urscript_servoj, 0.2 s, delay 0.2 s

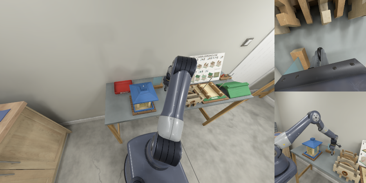R joints 29 59 63 0 58 -123, 556 -273 72, 0 0 -100, -100 -8 0, 8. Torso joints 595. Base. Head -12 50. Camera 17 136 756, 63 -13 -77, -21 -98 0
servoj([0.5037, 1.0357, 1.1014, 0.0014, 1.0080, -2.1512])
rq_move(237)
set_torso([0.595])
set_base([0.000, 0.000, 0.0000])
set_head([-0.2087, 0.8725])

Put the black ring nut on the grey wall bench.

servoj([0.5035, 1.1110, 1.1011, 0.0042, 0.9291, -2.0654])
rq_move(254)
set_base([0.000, 0.000, -0.0005])
set_head([-0.2097, 0.8711])
